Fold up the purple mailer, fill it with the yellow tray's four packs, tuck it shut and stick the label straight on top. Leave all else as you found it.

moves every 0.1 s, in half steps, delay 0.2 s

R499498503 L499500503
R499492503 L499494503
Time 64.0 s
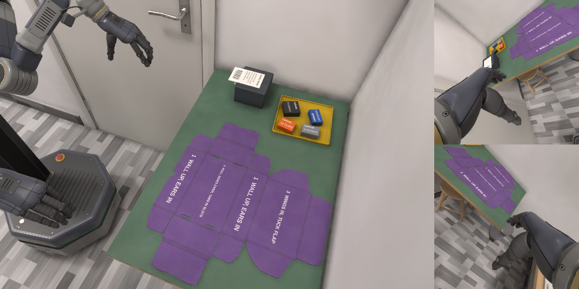C554 R409654319500600500598500481096t515488623i521606624m504606625r487607622l472604602e328656311 L438644434500600500402500519096t515512623i521394624m504394625r487393622l472396602e364638407

R499480503e500482500 L497480503e500482500
R498464501e498464501 L497464503e500464500
R496452502e502454499 L498452501e502454499
R497448503e505454496 L498450501e504454500
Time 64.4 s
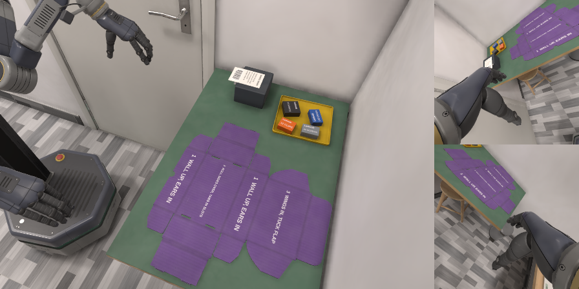C554 R409651319500600500598500481096t515488623i521606624m504606625r487607622l472604602e329654311 L438640434500600500402500519096t515512623i521394624m504394625r487393622l472396602e365637407

R499452503e504456498 L499452503e504456500
R499456503e502458499 L499456503e502458499
R499464503e499464503 L499464503e498462501
R497478503e494474507 L497478503e494474502
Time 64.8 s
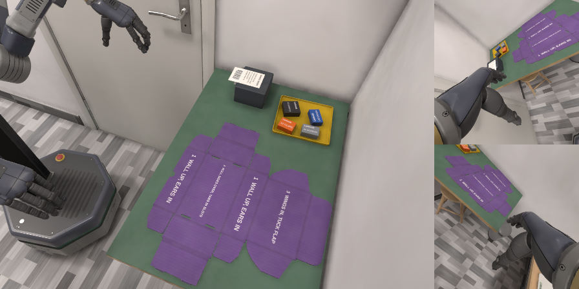C554 R409641319500600500598500481096t515488623i521606624m504606625r487607622l472604602e329644310 L438630434500600500402500519096t515512623i521394624m504394625r487393622l472396602e365627407

hold
hold
hold
hold
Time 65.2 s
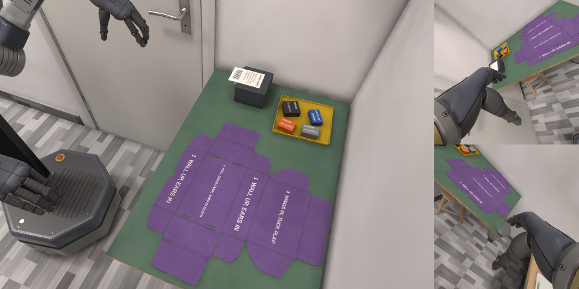C554 R409637319500600500598500481096t515488623i521606624m504606625r487607622l472604602e328639311 L438626434500600500402500519096t515512623i521394624m504394625r487393622l472396602e364621407

hold
R521512528499492487500 L510526513495508489500
R542528554498486475500 L521552524492514477500
R550534566496484471500 L525562528490516472500
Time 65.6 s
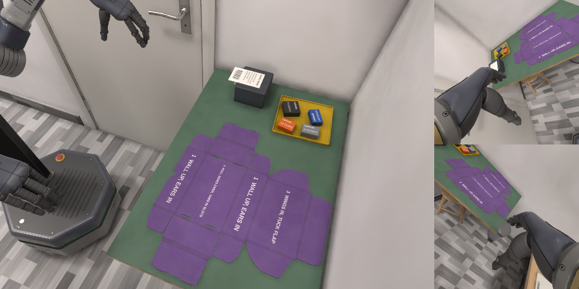C554 R409637320501600500598499482096t515488623i521606624m504606625r487607622l472604602e328639311 L439627434501600500402501520096t515512623i521394624m504394625r487393622l472396602e365621407

R549534564496484471500 L525560528490518472500
R548536562498484470500 L524560527490518472500e481552532
R547536560498482470500 L526560526490516472500e482548534
R547536560498482470500 L525560524490516472500e482548540
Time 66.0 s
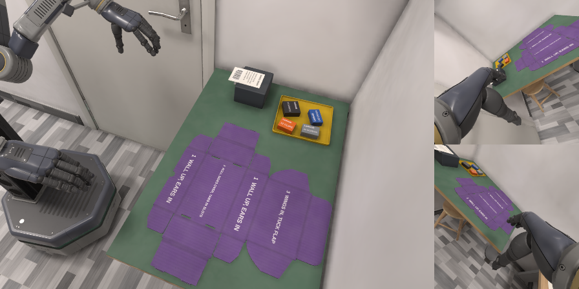C554 R421645333522598500597478494096t515488623i521606624m504606625r487607622l472604602e326649322 L445640439520598492408522532096t515512623i521394624m504394625r487393622l472396602e361633413

R544534557499486472500 L524556525491516473500e487544540
R526520537499492483500 L514534518493510483500
L503510507
R498498501
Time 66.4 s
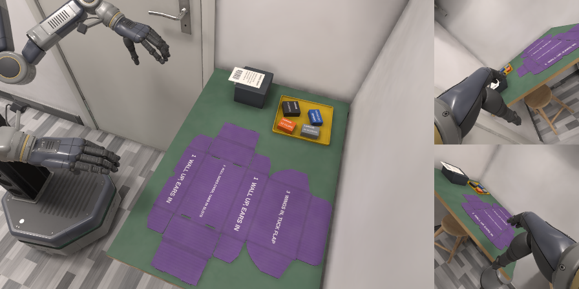C554 R432653345541591502591459506096t515488623i521606624m504606625r487607622l472604602e322657335 L452653444537591482418541540096t515512623i521394624m504394625r487393622l472396602e357643422

hold
hold
hold
R497498503
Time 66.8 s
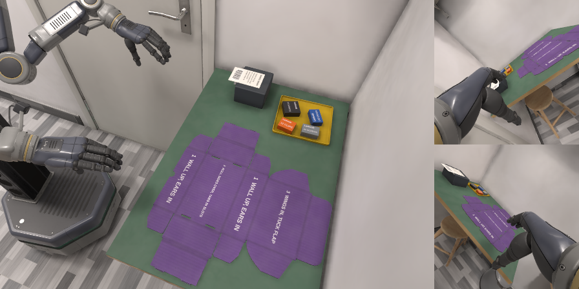C554 R433653346542591503590458506096t515488623i521606624m504606625r487607622l472604602e321658337 L452653444538591481419542540096t515512623i521394624m504394625r487393622l472396602e357644423

L497498503
hold
hold
L498498501
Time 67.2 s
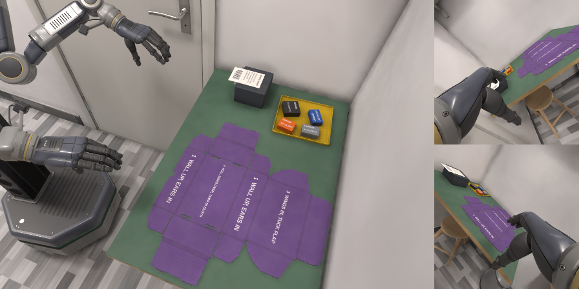C554 R433653346542591503590458506096t515488623i521606624m504606625r487607622l472604602e321658337 L452653444538591481419542540096t515512623i521394624m504394625r487393622l472396602e357644423

hold
Le495512513
Le486534539
Le483546557
Le483544562
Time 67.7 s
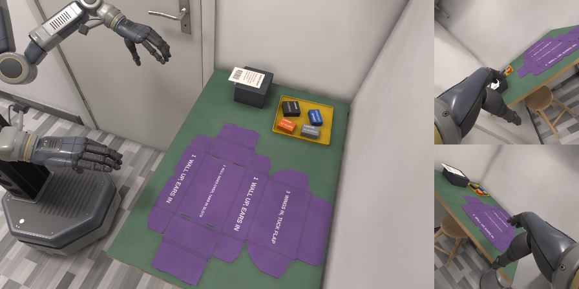C554 R433653346542591503590458506096t515488623i521606624m504606625r487607622l472604602e321658337 L452653444538591481419542540096t515512623i521394624m504394625r487393622l472396602e357645424

Le485538563
Le488532559
Le489528557
Le492522553
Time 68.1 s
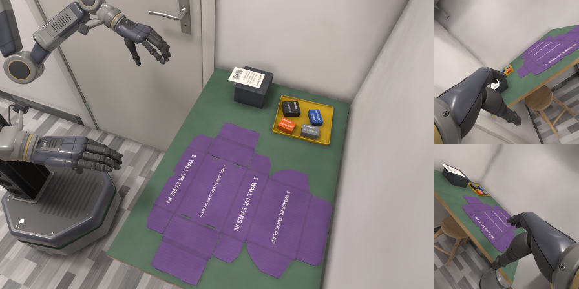C554 R433653346542591503590458506096t515488623i521606624m504606625r487607622l472604602e321658337 L452653444538591481419542540096t515512623i521394624m504394625r487393622l472396602e353655437

Le493518549
Le495514544
hold
hold
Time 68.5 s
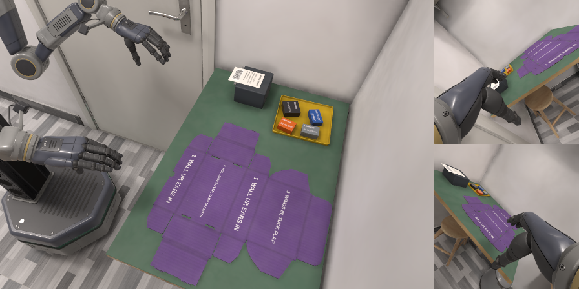C554 R433653346542591503591458506096t515488623i521606624m504606625r487607622l472604602e321658337 L452653444538591481419542540096t515512623i521394624m504394625r487393622l472396602e351660449

R498498501
hold
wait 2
L499496503e501502506
L501494502501500497500e503502512
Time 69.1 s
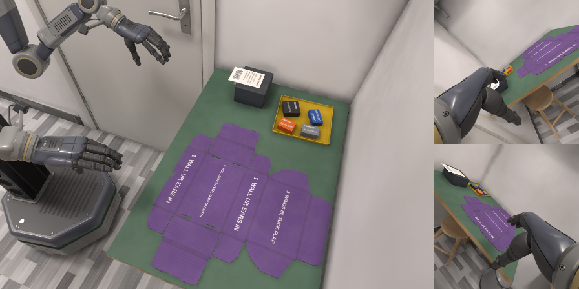C554 R433653346542591503591458506096t515488623i521606624m504606625r487607622l472604602e321658337 L452653444538591481419542540096t515512623i521394624m504394625r487393622l472396602e351661452

L503490503e505502511
L506488504501498497500e508502514
L507486506500498496500e509502520
L504486505e508504523
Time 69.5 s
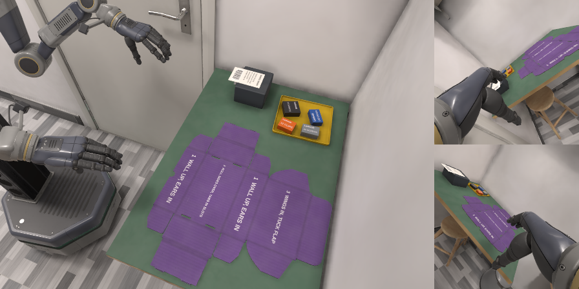C554 R433653346542591503590458506096t515488623i521606624m504606625r487607622l472604602e321658337 L453651445539590482419543540096t515512623i521394624m504394625r487393622l472396602e351661454

L504488505501500497500e507502527
L503490503501500497500e506502530
L501494502e503504532
Le501504532
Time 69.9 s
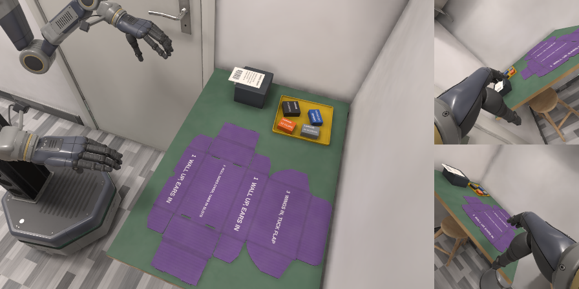C554 R433653346542591503590458506096t515488623i521606624m504606625r487607622l472604602e321658337 L454649445541589483420545540096t515512623i521394624m504394625r487393622l472396602e353662459

L496500502e498502531
L494504501e495502530
L493508499499502503500e495502528
L492510497e495500524
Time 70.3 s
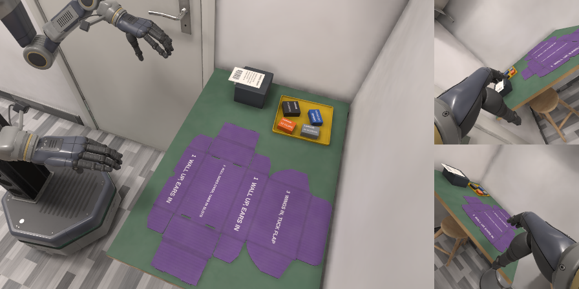C554 R433653346542591503591458506096t515488623i521606624m504606625r487607622l472604602e321658337 L454649446542589483420545540096t515512623i521394624m504394625r487393622l472396602e353662466

L492512497499500503500e493502520
L490512498499500503500e494502518
L491510499499502503500e496500515
L493506499499502503500e498498510
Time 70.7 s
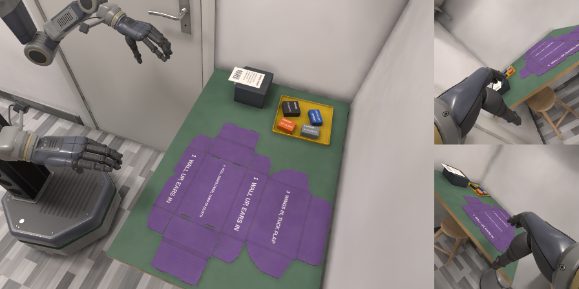C554 R433653346542591503591458506096t515488623i521606624m504606625r487607622l472604602e321658337 L453651445540590482419543540096t515512623i521394624m504394625r487393622l472396602e351663471

L495504498499500503500e498500505
hold
hold
hold
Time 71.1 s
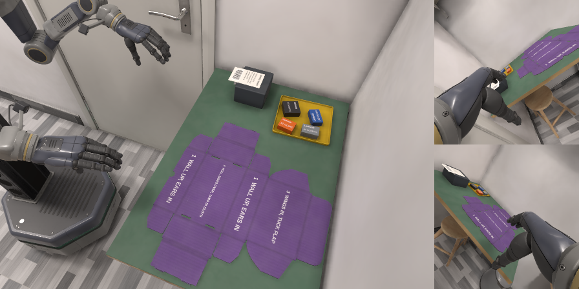C554 R433653346542591503590458506096t515488623i521606624m504606625r487607622l472604602e321658337 L452653444538591481419542540096t515512623i521394624m504394625r487393622l472396602e350663474

R498498501
R501494502499500498500
R503488503e509502505
R505484502500498496500e514506513
R508482503499498494500e516508522
R508480503e519508529
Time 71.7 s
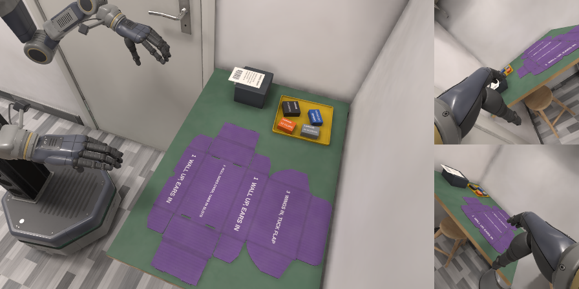C554 R433651346543590502590457506096t515488623i521606624m504606625r487607622l472604602e322658337 L452653444538591481419542540096t515512623i521394624m504394625r487393622l472396602e350663474

R506482504500500496500e521508534
R503490503e516510539
Re515510539
R497502499500502500500e510508539
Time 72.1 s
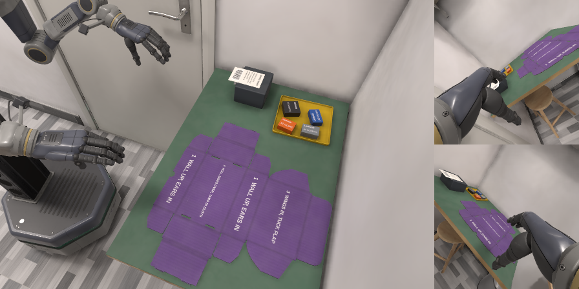C554 R435648347546589503588454507096t515488623i521606624m504606625r487607622l472604602e326660343 L452653444538591481419542540096t515512623i521394624m504394625r487393622l472396602e350663474

R493510499501502502500e507508536
R489512500500500504500e503506533
R488516498500500504500e502504530
R488516498500500504500e499504524
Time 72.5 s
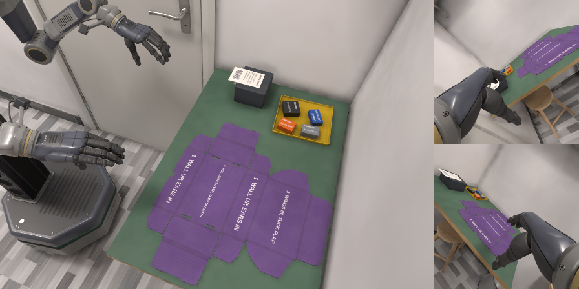C554 R435649347545589503589455506096t515488623i521606624m504606625r487607622l472604602e328662352 L452653444538591481419542540096t515512623i521394624m504394625r487393622l472396602e350663474

R488514498e499504518
R493508499499500503500e498502512
R496504500
hold
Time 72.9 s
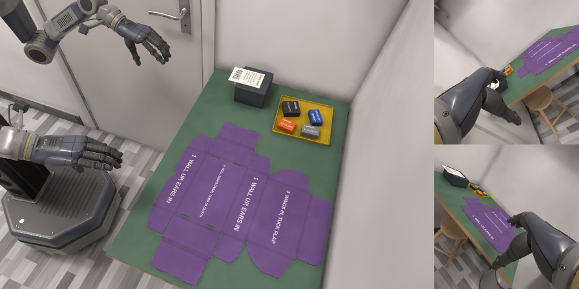C554 R433652346543590503590457506096t515488623i521606624m504606625r487607622l472604602e328663357 L452653444538591481419542540096t515512623i521394624m504394625r487393622l472396602e350663474

hold
hold
B503500499
B511500494
B523500488
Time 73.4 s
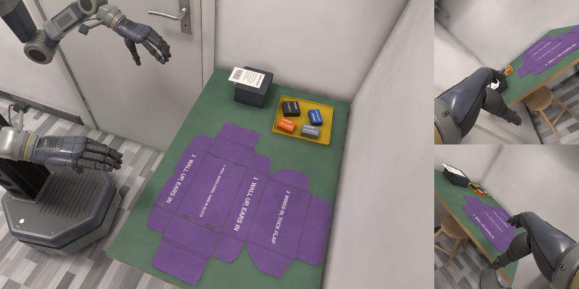C554 R433653346542591502591458506096t515488623i521606624m504606625r487607622l472604602e328663358 L452653444538591481419542540096t515512623i521394624m504394625r487393622l472396602e350663474

B534500483
B543500478
B549499475
B553499474
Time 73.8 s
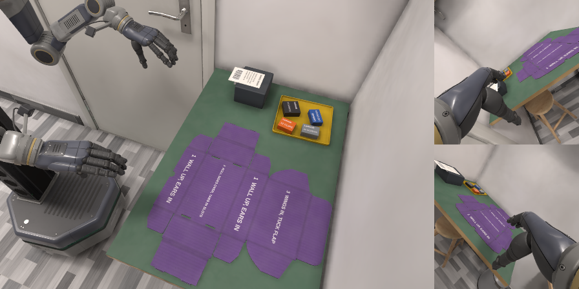C554 R438652341543591501590457504096t515488623i521606624m504606625r487607622l472604602e335663356 L460652438537591480420543542096t515512623i521394624m504394625r487393622l472396602e361663471

B552499474
B548500475
B542500478
B534500482
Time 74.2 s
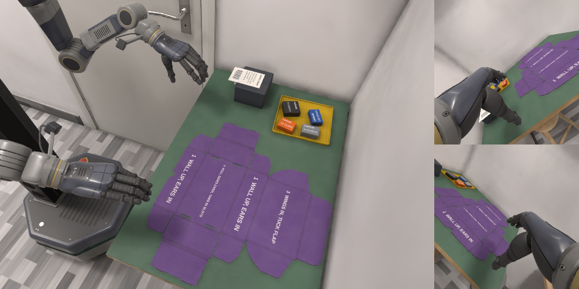C554 R455653325542591498591458496096t515488623i521606624m504606625r487607622l472604602e351663349 L485653421535591477423542549096t515512623i521394624m504394625r487393622l472396602e387663461

B524500488
B512500494
hold
hold
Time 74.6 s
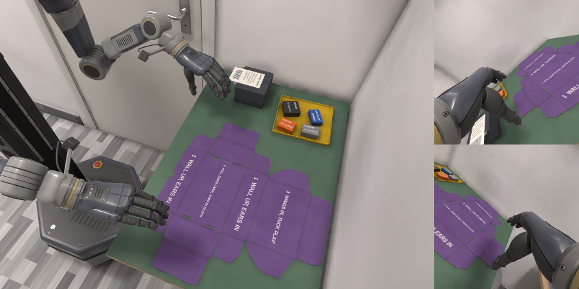C554 R464653314542591496590458491096t515488623i521606624m504606625r487607622l472604602e362663344 L500653408534591475426542553096t515512623i521394624m504394625r487393622l472396602e404663454

hold
hold
hold
hold
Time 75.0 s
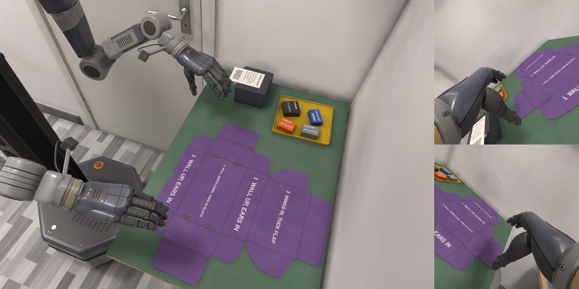C554 R463652314542591495590458491096t515488623i521606624m504606625r487607622l472604602e363663343 L499652408534591475427542553096t515512623i521394624m504394625r487393622l472396602e404663453

hold
hold
hold
hold
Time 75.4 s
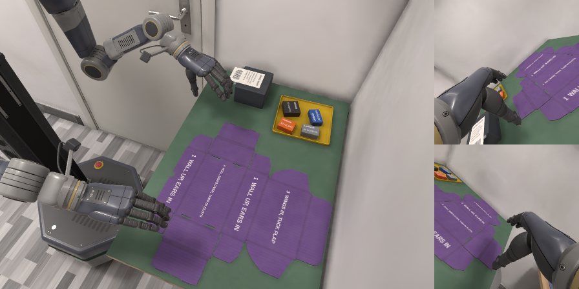C554 R464653314542591495590458491096t515488623i521606624m504606625r487607622l472604602e363663343 L500653407534591475426542553096t515512623i521394624m504394625r487393622l472396602e405663453

E508509
E526529
E545549
E549554
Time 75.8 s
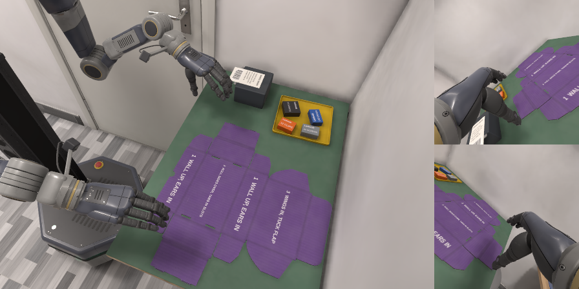C554 R464653314542591495590458491096t515488623i521606624m504606625r487607622l472604602e363663343 L500653407534591475426542553096t515512623i521394624m504394625r487393622l472396602e405663453

E536539
hold
hold
hold
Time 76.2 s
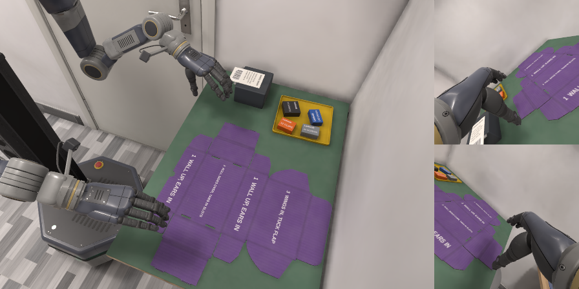C554 R464653314542591495590458491096t515488623i521606624m504606625r487607622l472604602e363663343 L500653407534591475426542553096t515512623i521394624m504394625r487393622l472396602e405663453

hold
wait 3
Rt517509502i501507497m500503500r500501500
Rt548539497i502520490m500516497r499508497l499502499
Rt558569479i504529482m500529491r498521491l496506496
